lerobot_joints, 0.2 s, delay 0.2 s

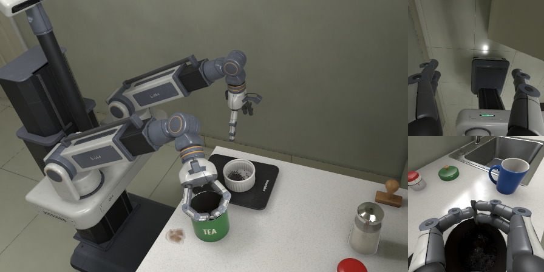R joints -6 115 75 -46 -77 141, 633 -283 106, 55 -65 -52, -77 -64 -1, 2, tips 0 -12 130, 12 7 130, -12 8 130. L joints 4 114 74 0 -114 86, 502 203 -16, 1 0 -100, 0 -100 0, 126, tips 0 75 145, 12 -74 147, -12 -74 147. Torso joints 429. Camera 945 -734 827, -41 64 -65, 89 44 -13
{"right_j1.pos": -5.9, "right_j2.pos": 114.5, "right_j3.pos": 74.7, "right_j4.pos": -46.4, "right_j5.pos": -77.3, "right_j6.pos": 141.2, "right_grip.pos": 2, "right_thumb_x.pos": 0.0, "right_thumb_y.pos": -11.6, "right_thumb_z.pos": 129.9, "right_index_x.pos": 11.5, "right_index_y.pos": 7.3, "right_index_z.pos": 130.3, "right_middle_x.pos": -11.5, "right_middle_y.pos": 8.1, "right_middle_z.pos": 130.1, "left_j1.pos": 4.2, "left_j2.pos": 113.9, "left_j3.pos": 73.8, "left_j4.pos": -0.1, "left_j5.pos": -113.6, "left_j6.pos": 85.8, "left_grip.pos": 100, "left_thumb_x.pos": 0.0, "left_thumb_y.pos": 75.1, "left_thumb_z.pos": 145.4, "left_index_x.pos": 11.5, "left_index_y.pos": -74.1, "left_index_z.pos": 146.5, "left_middle_x.pos": -11.5, "left_middle_y.pos": -74.1, "left_middle_z.pos": 146.5, "t1.pos": 429.1}

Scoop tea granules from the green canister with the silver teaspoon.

{"right_j1.pos": -5.9, "right_j2.pos": 114.6, "right_j3.pos": 74.7, "right_j4.pos": -46.4, "right_j5.pos": -77.3, "right_j6.pos": 141.2, "right_grip.pos": 2, "right_thumb_x.pos": 0.0, "right_thumb_y.pos": -12.6, "right_thumb_z.pos": 130.0, "right_index_x.pos": 11.5, "right_index_y.pos": 8.4, "right_index_z.pos": 130.3, "right_middle_x.pos": -11.5, "right_middle_y.pos": 9.1, "right_middle_z.pos": 130.1, "left_j1.pos": 4.2, "left_j2.pos": 113.9, "left_j3.pos": 73.8, "left_j4.pos": -0.1, "left_j5.pos": -113.6, "left_j6.pos": 85.8, "left_grip.pos": 100, "left_thumb_x.pos": 0.0, "left_thumb_y.pos": 75.2, "left_thumb_z.pos": 145.4, "left_index_x.pos": 11.5, "left_index_y.pos": -74.1, "left_index_z.pos": 146.5, "left_middle_x.pos": -11.5, "left_middle_y.pos": -74.1, "left_middle_z.pos": 146.5, "t1.pos": 429.1}
